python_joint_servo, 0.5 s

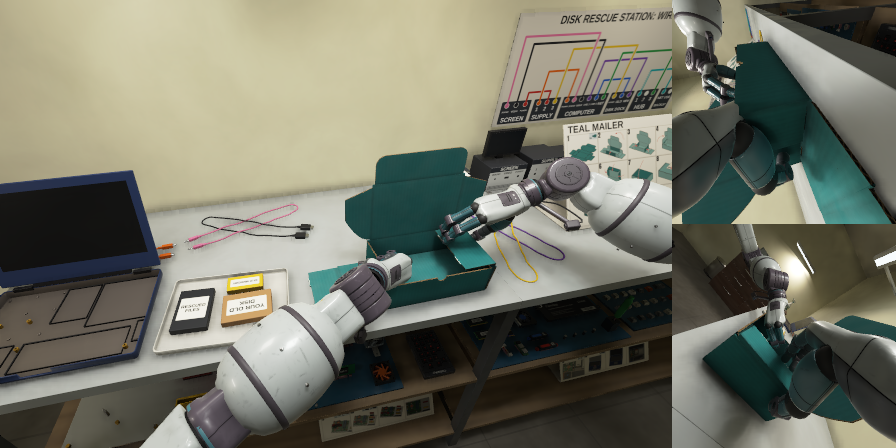R joints 100 46 -57 92 117 -57 -74, 812 -99 79, 32 42 -85, -17 91 39, 64, tips 21 13 153, 30 102 155, 6 93 155. L joints 92 52 -64 117 31 -37 -31, 821 114 36, 90 9 -43, -9 100 1, 0, tips 25 -43 134, 28 -61 134, 8 -57 77. Torso joints 285. Base. Camera 249 325 586, 80 -16 -58, -21 -98 -2
right.servo_j([1.743, 0.809, -0.991, 1.607, 2.048, -0.993, -1.291])
right.gripper.move(0.064)
right.move_thumb(0.021, 0.013, 0.153)
right.move_index(0.030, 0.102, 0.155)
right.move_middle(0.006, 0.093, 0.155)
left.servo_j([1.602, 0.915, -1.113, 2.050, 0.545, -0.647, -0.545])
left.gripper.move(0.000)
left.move_thumb(0.025, -0.043, 0.134)
left.move_index(0.028, -0.061, 0.134)
left.move_middle(0.008, -0.057, 0.077)
torso.move(0.285)
base.move(0.000, 0.000, 0.000)

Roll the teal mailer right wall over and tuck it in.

right.servo_j([1.895, 0.813, -1.182, 1.701, 1.686, -0.983, -0.982])
right.gripper.move(0.042)
right.move_thumb(0.021, 0.020, 0.153)
right.move_index(0.030, 0.098, 0.155)
right.move_middle(0.006, 0.089, 0.154)
left.servo_j([1.521, 0.905, -1.078, 2.031, 0.399, -0.563, -0.520])
left.move_thumb(0.028, -0.064, 0.123)
left.move_index(0.031, -0.047, 0.123)
left.move_middle(0.009, -0.057, 0.080)
torso.move(0.283)
